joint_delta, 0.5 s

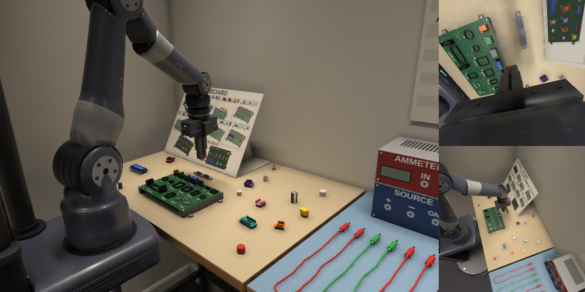R joints -11 25 100 0 55 -79, 442 76 956, 1 1 -100, 100 0 1, 4. Torso joints 501. Base. Camera -193 -690 1315, 65 69 -32, 72 -69 -4

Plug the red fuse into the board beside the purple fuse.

R593500608497395409496 B500500500
